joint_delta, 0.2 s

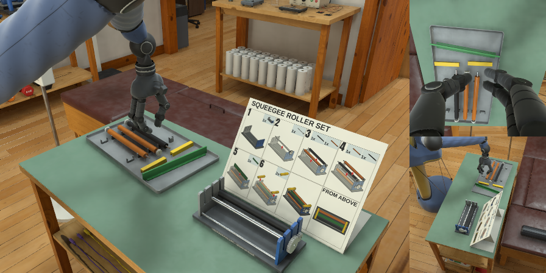R joints -1 125 -6 124 -65 24 -18, 506 -591 973, 0 -1 -100, -83 56 -1, 24, tips 0 -24 176, 15 23 178, -15 23 178. Torso joints 558. Base. Camera -484 -975 1548, 84 18 -51, 20 -98 -1

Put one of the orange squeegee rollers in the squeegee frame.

R431506575524527464578499t500500500i500500500m500500500 B500500500
